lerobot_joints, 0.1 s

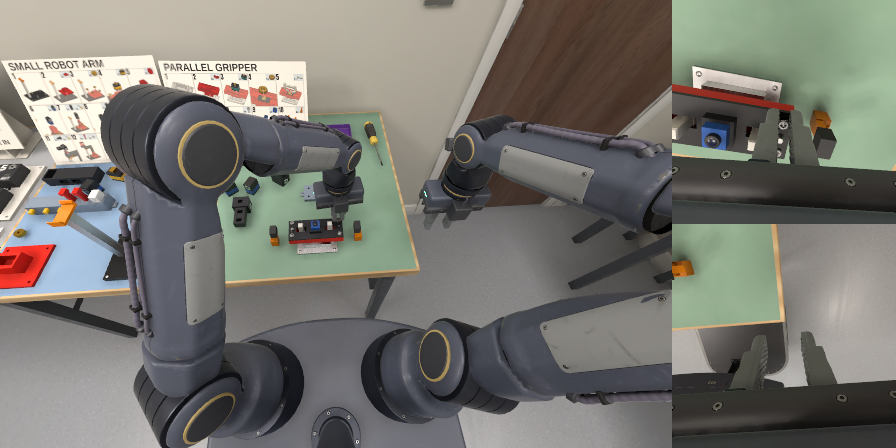R joints 14 1 18 120 -23 62 15, 337 -249 172, 0 0 -100, 0 -100 0, 32. L joints -41 47 -9 93 -13 52 48, 432 -39 80, 0 0 -100, 10 -99 0, 9. Torso joints 431. Base. Head -4 58. Camera 41 -6 670, 53 -4 -85, -7 -100 0
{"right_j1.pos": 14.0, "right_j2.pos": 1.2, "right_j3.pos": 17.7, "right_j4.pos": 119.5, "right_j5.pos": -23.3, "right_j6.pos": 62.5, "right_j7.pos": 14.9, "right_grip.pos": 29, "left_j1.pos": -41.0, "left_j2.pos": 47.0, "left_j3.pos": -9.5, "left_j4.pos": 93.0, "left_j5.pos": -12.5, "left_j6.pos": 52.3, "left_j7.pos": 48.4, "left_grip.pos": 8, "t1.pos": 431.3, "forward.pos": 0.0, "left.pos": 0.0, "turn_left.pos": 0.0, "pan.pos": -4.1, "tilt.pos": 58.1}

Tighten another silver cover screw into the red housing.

{"right_j1.pos": 14.0, "right_j2.pos": 1.2, "right_j3.pos": 17.7, "right_j4.pos": 119.5, "right_j5.pos": -23.3, "right_j6.pos": 62.5, "right_j7.pos": 15.0, "right_grip.pos": 29, "left_j1.pos": -36.1, "left_j2.pos": 46.8, "left_j3.pos": -2.0, "left_j4.pos": 92.8, "left_j5.pos": -18.9, "left_j6.pos": 53.3, "left_j7.pos": 24.1, "left_grip.pos": 6, "t1.pos": 431.2, "forward.pos": 0.0, "left.pos": 0.0, "turn_left.pos": 0.0, "pan.pos": -4.1, "tilt.pos": 58.1}
